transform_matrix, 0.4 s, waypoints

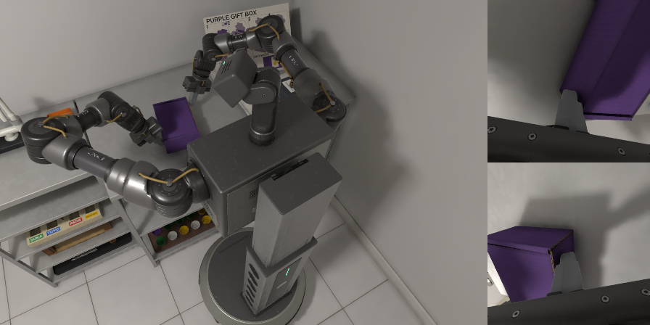R 612 -44 64, 1 40 -91, -3 -91 -40, 0. L 480 163 64, -1 -40 -92, -3 -91 40, 0. Base. Camera -370 346 1091, 47 -33 -82, -54 -84 3
right matrix: 1.000 -0.028 0.012 0.612 -0.031 -0.914 0.404 -0.044 0.000 -0.404 -0.915 0.064; gripper: 0.000
left matrix: 1.000 -0.026 -0.012 0.480 -0.028 -0.915 -0.403 0.163 -0.001 0.403 -0.915 0.064; gripper: 0.000
base: 0.000 0.000 0.000

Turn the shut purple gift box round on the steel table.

right matrix: 1.000 -0.028 0.012 0.610 -0.031 -0.914 0.404 -0.051 0.000 -0.404 -0.915 0.079
left matrix: 1.000 -0.025 -0.012 0.481 -0.028 -0.915 -0.403 0.168 -0.001 0.403 -0.915 0.071
